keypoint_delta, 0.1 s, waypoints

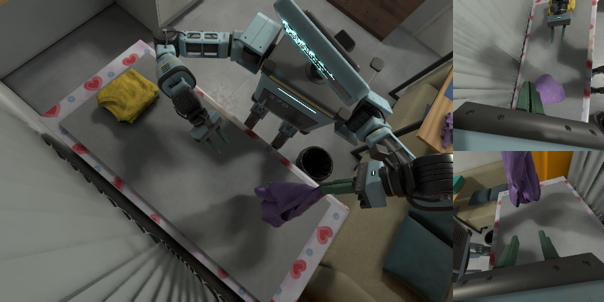R 112 836 273, 63 59 -51, -63 0 -78, 40. L 333 547 84, -62 78 -2, 57 47 67, 2. Base. Camera 1086, 15 95 29, 99 -16 0

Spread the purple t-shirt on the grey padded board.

R494506509511480493511481493 L496446523471474500478475507 B500500500
